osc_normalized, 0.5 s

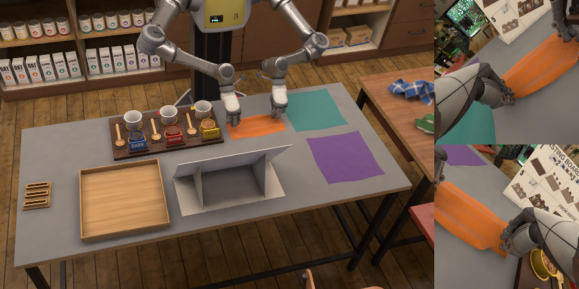R 697 -117 851, 2 0 -100, 100 3 2, 5, tips 17 40 134, 25 61 135, 7 61 135, -10 43 71. L 688 86 838, 1 -1 -100, -99 10 -1, 0, tips 17 -41 136, 26 -54 135, 8 -56 135, -11 -46 60. Base. Camera 2008 -614 2231, -64 21 -74, 27 96 3

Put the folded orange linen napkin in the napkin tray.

[0.001, 0.001, 0.005, 0.000, 0.000, 0.000, 0.53, -0.017, -0.098, 0.006, 0.000, 0.032, -0.002, 0.000, 0.036, -0.001, 0.000, 0.000, 0.000, 0.000, 0.000, 0.000, 0.000, 0.000, 0.000, 1.00, 0.000, 0.000, 0.000, 0.000, 0.000, 0.000, 0.000, 0.000, 0.000, 0.000, 0.000, 0.000, 0.000, 0.000, 0.000]
